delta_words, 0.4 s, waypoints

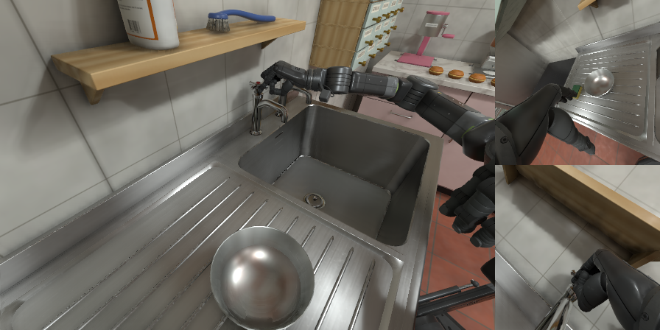R 52 275 695, -72 65 24, -64 -76 12, 0, tips 21 44 80, 17 48 125, 6 44 74, -10 40 66, -22 39 60. L 257 163 139, 0 100 0, 99 0 13, 96, tips 15 12 123, 21 -106 124, 4 -106 125, -13 -107 122, -28 -104 102. Camera 1347, 1 65 76, 100 -2 0

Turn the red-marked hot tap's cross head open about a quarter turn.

R right 12 down 2 away 12 ccw 1t500500500i500501500m500500501r500500500l500500500 L left 1 down 1 near 1
